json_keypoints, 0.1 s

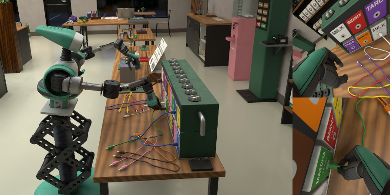R 649 26 61, 55 39 -74, -11 -85 -52, 0, tips 12 43 123, 16 57 127, 6 45 63, -10 43 56, -22 42 51. L 472 327 264, 1 -1 -100, -99 -17 0, 13, tips 15 -27 124, 15 -67 126, 6 -43 74, -10 -41 66, -22 -40 59. Base. Camera 456 -1889 875, 5 93 -36, 100 -5 -2
{"right": {"points": [583.2, -20.5, 150.5, 650.1, 34.2, 66.6, 647.8, 17.3, 56.1], "thumb": [12.0, 42.8, 123.1], "index": [15.6, 57.1, 126.9], "middle": [6.5, 45.2, 62.7], "ring": [-9.9, 43.0, 55.8], "little": [-21.8, 42.0, 51.0]}, "left": {"points": [471.8, 328.2, 384.0, 456.0, 324.5, 263.9, 489.0, 330.1, 264.0], "thumb": [15.1, -26.6, 123.9], "index": [14.9, -66.7, 125.8], "middle": [6.4, -43.3, 73.9], "ring": [-9.8, -40.7, 66.0], "little": [-21.7, -39.6, 59.0]}, "base": [0.0, 0.0, 0.000]}

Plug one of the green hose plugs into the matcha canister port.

{"right": {"points": [595.3, -23.3, 150.2, 663.4, 31.6, 67.5, 661.3, 14.7, 57.0], "thumb": [17.5, 64.1, 113.3], "index": [22.4, 25.4, 112.4], "middle": [6.5, 45.2, 62.5], "ring": [-10.0, 43.3, 55.6], "little": [-21.1, 41.2, 51.7]}, "left": {"points": [476.1, 328.6, 381.8, 459.7, 324.9, 261.8, 492.8, 330.6, 261.8], "thumb": [15.0, -26.7, 123.9], "index": [14.8, -66.4, 125.8], "middle": [6.3, -43.5, 73.5], "ring": [-9.8, -40.7, 66.2], "little": [-21.3, -39.7, 58.6]}, "base": [0.2, 0.0, 0.000]}
